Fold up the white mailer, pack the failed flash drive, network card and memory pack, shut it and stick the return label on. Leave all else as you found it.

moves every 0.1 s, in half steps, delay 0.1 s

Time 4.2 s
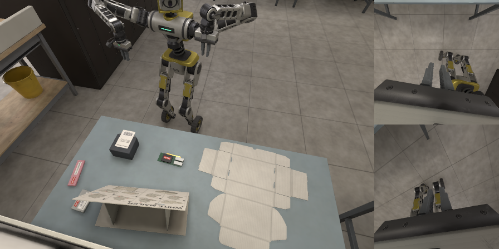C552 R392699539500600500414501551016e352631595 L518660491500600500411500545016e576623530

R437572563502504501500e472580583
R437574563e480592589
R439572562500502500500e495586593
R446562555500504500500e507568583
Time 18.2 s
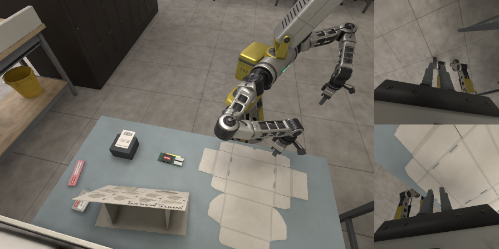C552 R605725373500600500427500432016e534660367 L698725458500600500426500432016e720649524

B535500500
B530500500
B524500500
B518500500
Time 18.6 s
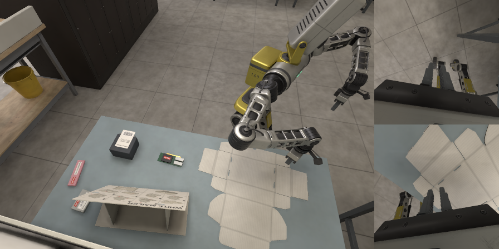C552 R619725361500600500427500432016e548660355 L712725447500600500426500432016e734649512

B512500500
B506500500
B502500498
B500500492
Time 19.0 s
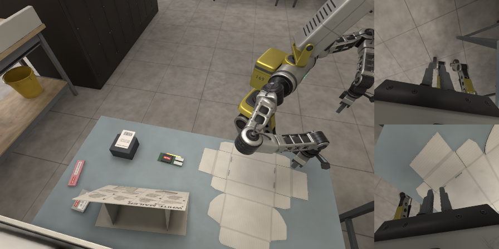C552 R622725358500600500427500432016e550660353 L715725444500600500426500432016e736649509

B500500482
B500500473
L501500498 B500500465
B500500457
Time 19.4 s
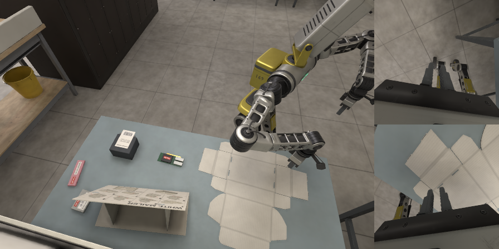C552 R615724358500600500422500437016e542660358 L713725438500600500422500437016e739649500

L498500499 B500500449
R497500500 B500500442
B500500436
B500500431
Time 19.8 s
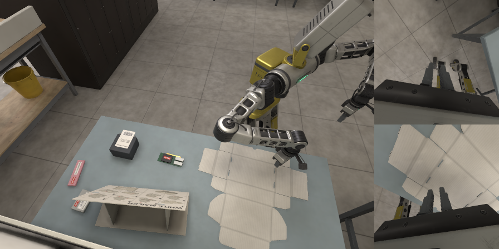C552 R597724360500600500413500451016e524661374 L707725422500600500413500451016e744649478

B500500427
R500500500500502500500 B500500424
B500500422
B500500420
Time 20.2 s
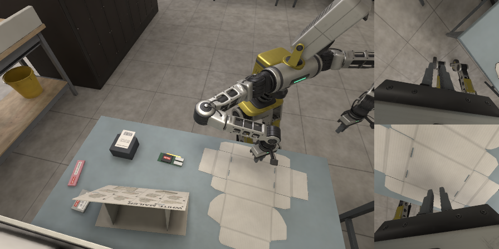C552 R576724366500600500405500470016e509661391 L697725405500600500405500469016e744649456

B500500420
L498500499 B500500422
B500500425
B500500428
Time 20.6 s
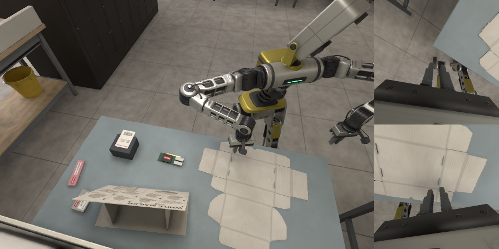C552 R551724381500600500400500497016e492661428 L677725385500600500400500496016e735649418

B500500431
B500500436
L503500500 B500500443
B500500450
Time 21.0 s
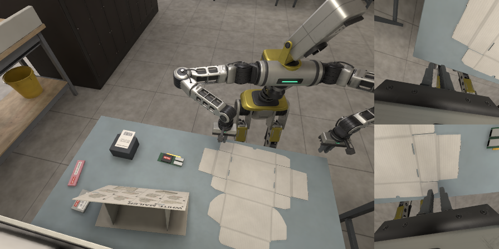C552 R535724397500600500402500518016e487661453 L659725375500600500401500517016e723649396

R501500498 B500500457
B500500465
B500500474
B500500483
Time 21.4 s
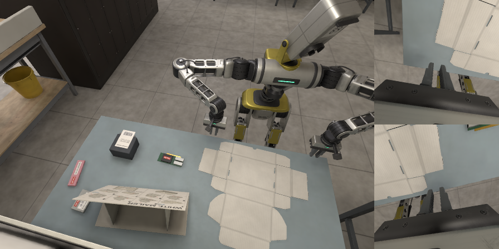C552 R527724408500600500405500530016e486660468 L648725370500600500404500529016e715649384

R501500498 L502500501 B500500492
R501500498500498500500
hold
hold
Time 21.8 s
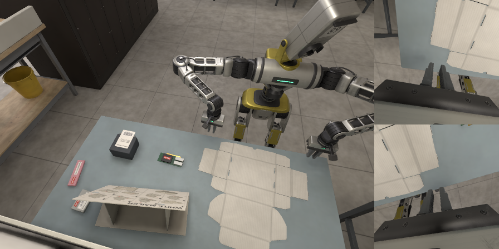C552 R526724410500600500405500531016e486660469 L646725370500600500405500531016e714649383

hold
R511538491 L490538503
R526576481500498500500 L480576503500498500500
R529592477 L476594503
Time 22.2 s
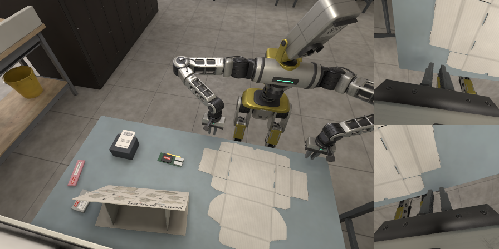C552 R529733408500600500405500531016e486660463 L644733370500600500405500531016e711653380

R527592480 L478592504500498500500
R524582487 L483580507e465538477
R517564493500498500500 L487564505e473530483
R508536496e504518481 L492536501e485518490
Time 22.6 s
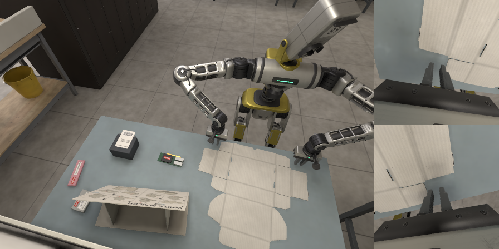C552 R533749404500600500405500530016e487662452 L640749371500600500405500530016e704660376

hold
hold
hold
R503510500 L499510502
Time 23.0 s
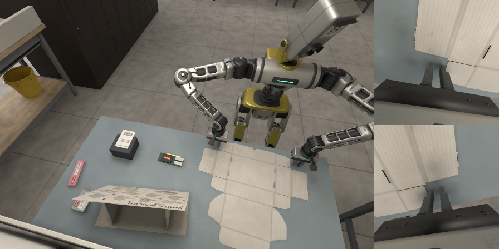C552 R534752404500600500404500530016e488665449 L639752371500600500405500530016e702662375

R508518499 L496518502
R512514497499502502500 L488514503
R515504493 L485504504
R512496497 L489496502
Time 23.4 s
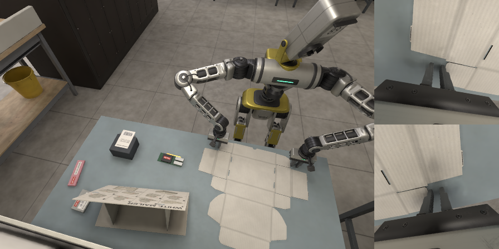C552 R536755404499600500405499530016e488666447 L637755372500600500405500530016e700664374

R507488497 L493490503502500501500
R510472497 L490472503
R515460496 L485458504
R522454494 L478454506
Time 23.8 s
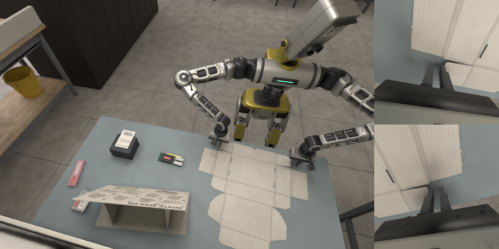C552 R537750403498600500405498531015e488664446 L637750372501600500404501530015e700661374

R525458493 L474458509
R522472494 L477472508
R511490495 L487490505
R489514502 L512516497
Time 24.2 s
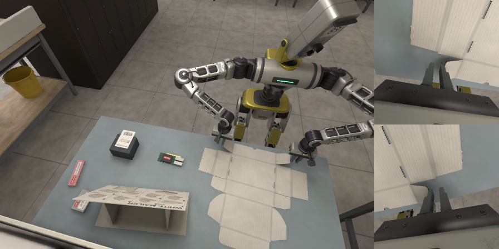C552 R540743402498600500405498531015e489663445 L634743373501600500404501530015e699658373

R469536510 L531538490
R474552509 L527552493
R490552503 L511552498
R505530496e504506483 L494532501e484512491
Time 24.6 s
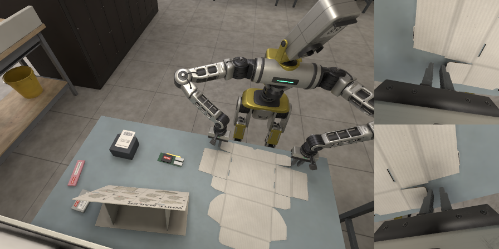C552 R535752404500600500405500530016e488665448 L638752372500600501405500530016e702662374

R513504495e503494482 L485504504
R515480496 L484478506
R521462495 L480462508
R527452493 L471452509
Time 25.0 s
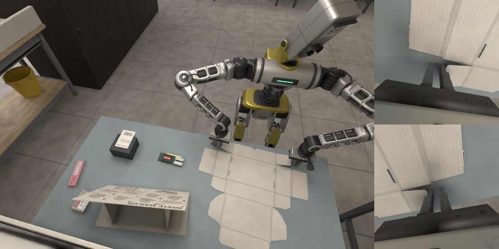C552 R537751403499600500405499530015e489665445 L636751372500600500404500530015e699663373

R537452490 L465452512
R548458485 L452458515
R557468482 L443468518e448482483
R564486479 L437486519
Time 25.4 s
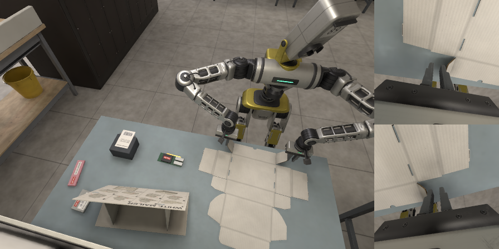C552 R546742400499600500405499530016e490662441 L627742375500600500405500530016e695659372

R566504481 L436502521
R559526483 L443524518
R549542483 L450542516
R538550488 L462552512
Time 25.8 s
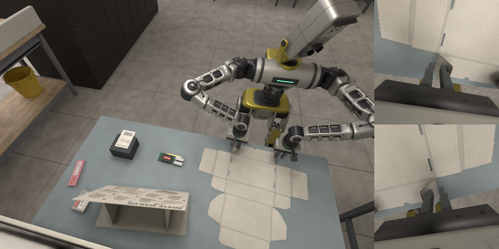C552 R559744396499600500405499530016e497663426 L614744379500600500405500530016e681660368

R526548491 L474550509
R512530497 L488530503
hold
hold
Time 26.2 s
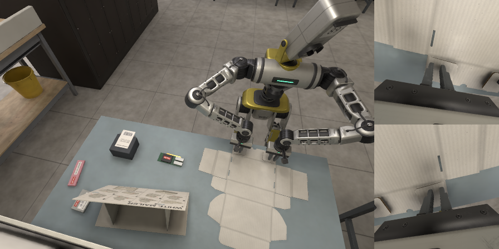C552 R564752395499600500405499530016e503669419 L609752381500600500405500530016e673666367

hold
hold
R473482507e477478525 L527482493
R444464516 L557464482
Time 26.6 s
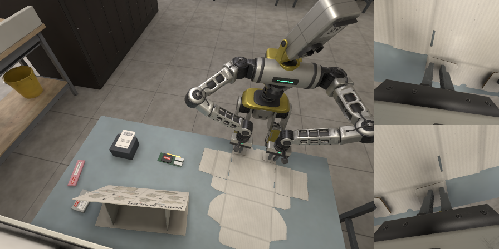C552 R564752395500600500405500530016e503669419 L610752381500600501405500530017e673666367

R432456523 L570456478
R426458521 L570458474
R414472503 L571472455e575468522
R402486486 L572486434
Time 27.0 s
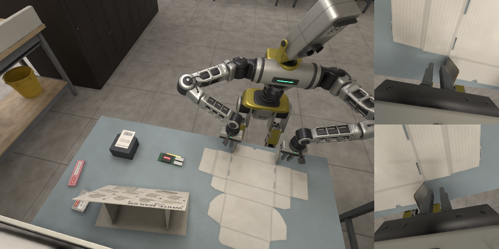C552 R545742398500600499405500530016e491661439 L627742373499600500405499530016e693658371

R394498473 L572498416
R390504465 L572506409
R389506462 L572506406
R392510465 L570510410
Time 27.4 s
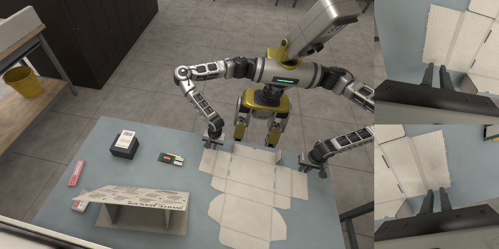C552 R524742393500600500405500531016e488661449 L641742356500600501404499530016e703657375

R408524471 L557524423
R431540476 L542542441
R463552486 L523552467
R490554493 L504554491
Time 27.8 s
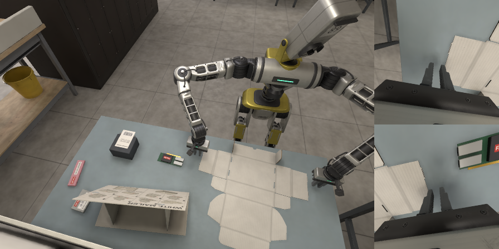C552 R506749387500600500405500531016e488663450 L653749341500600501404499530016e706661377

R508534496 L489534502
R519510494 L481510506
R521500495 L481502506
R516498494e501494491 L484500506
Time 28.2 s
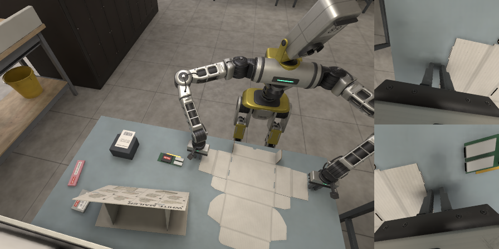C552 R508755386500600500405500530016e489665446 L651755341500600500405500530017e703665375

R508494496e501490496 L488496503e495490497
R507486497 L490488503
R511464498 L488464503
R515444496 L484444506
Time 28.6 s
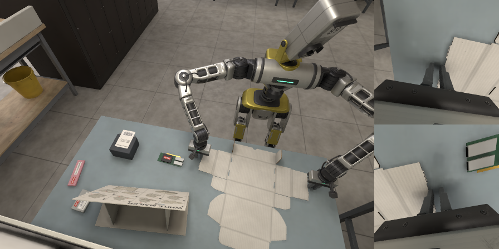C552 R509753385499600500405499531015e489664445 L650753341501600500404501530015e702664375

R526434491 L474434509
R538434488 L462432512
R553438484 L446436518
R566444481 L433442521
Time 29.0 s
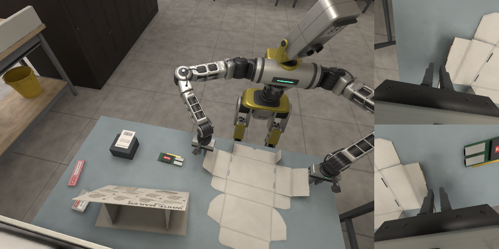C552 R516737383499600500405499531016e489659446 L642737344501600500404500530016e701656375

R570450478 L430450522
R560452481e514478463 L440452519
R525444493e505472493 L475444507
R490438497 L509438491
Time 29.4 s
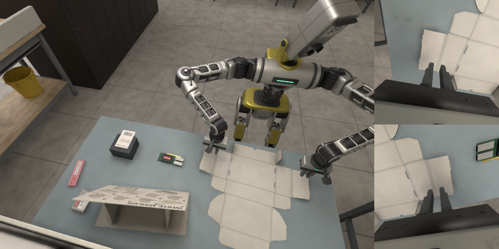C552 R527727379499600500405499530016e491656440 L631727347500600500405500530016e695652372

R469458471 L507458459e496480502
R463488434 L493488424
R463520414 L482520408
R467538412 L478540410
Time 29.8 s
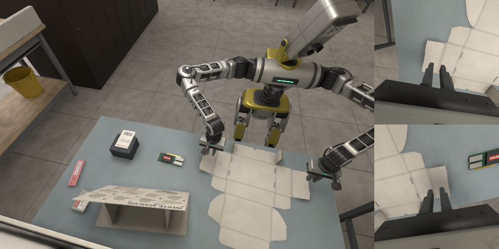C552 R521721370500600500405500530016e492652437 L631721335500600501405500530016e693649372

R475544425 L480544424
R482540443 L482540443
R490522469 L489524467
R497506490
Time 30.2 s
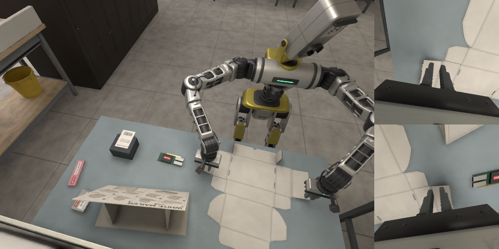C552 R516729355500600500405500530016e498657424 L627729321500600501405500530016e679657368

R500500500
hold
R500508500 L500506500
R504538501 L498538503
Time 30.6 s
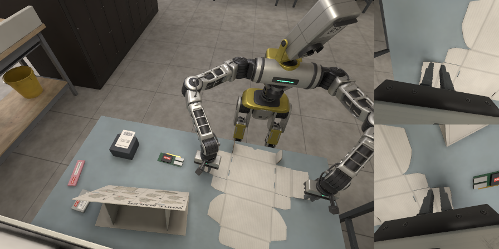C552 R515730355500600500405500530016e499657423 L627730320500600501405500530016e678658368

R509572504 L494574505
R513588502 L491588506
R513584502 L490584507500502500500
R513570502 L490570507
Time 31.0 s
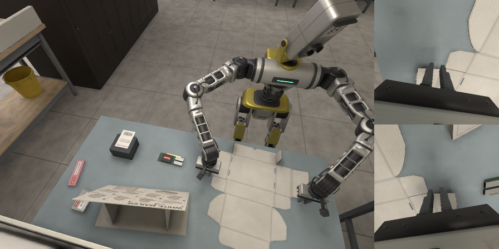C552 R518745355500600500405500530016e500663421 L625745321500600501405500530016e676665367

R513554499 L488554506
R515530496 L485530504
R516508494 L484510506
R511496495 L488498503
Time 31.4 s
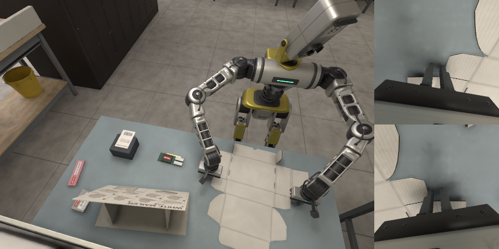C552 R521755355499600500405499531016e503669418 L622755323500600501405500530016e671672368

R507488497 L492490504
R510472497500500497500e498482499 L489472505
R515458496e497474500 L487456505
R522452494 L478452506
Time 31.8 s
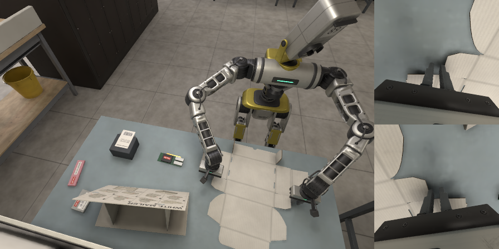C552 R521751355499600500405499531015e503667418 L622751323501600500405501530015e671671367

R525458493 L474458509
R522472494 L477472508e493476500
L487488505e497488500
R490514503 L511514498e509504501
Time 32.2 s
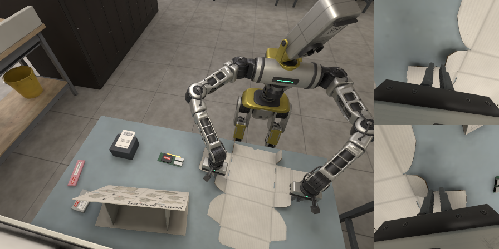C552 R525743354499600500405499531015e503663418 L619743324501600500405501530015e671665367

R470536511 L531538490e518518503
R474550509 L527552493
R488552503 L510550497
R504530498 L494530501
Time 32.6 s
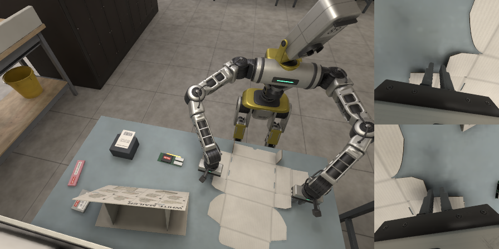C552 R520752355500600500405500531016e502666419 L623752323500600501405500531016e672669367

R513504495 L487504505
R518478496 L484478506
R521462495 L481462506
R529454491 L471454509
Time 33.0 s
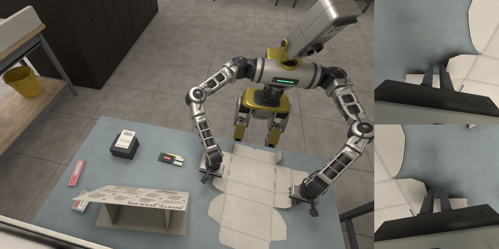C552 R522751355500600500405500531015e503667418 L621751323500600500405500530016e670670367

R537452487 L465452512
R549458483 L451458517
R557466482 L442468520
R563484481 L436486521
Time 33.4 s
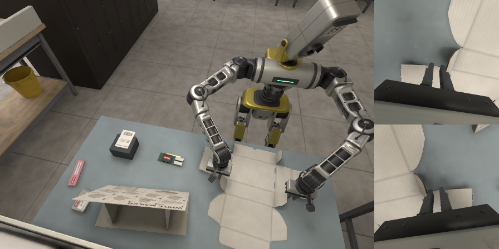C552 R533741351500600500405500531016e506662414 L610741327500600501405500531016e666664367

R564504479 L437502519
R558526480 L442526520
R549542483 L450544516
R538552488e533524474 L462552512
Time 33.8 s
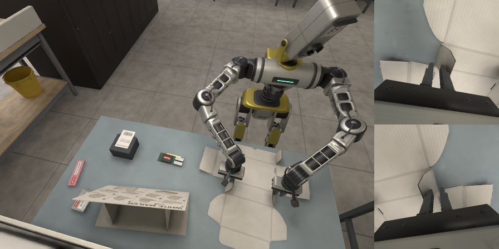C552 R544744347500600500405500531016e512664409 L599744330500600501405500530016e657666368

R526550491e528518481 L474548509
R513530495e517514490 L488530503
hold
R500502500
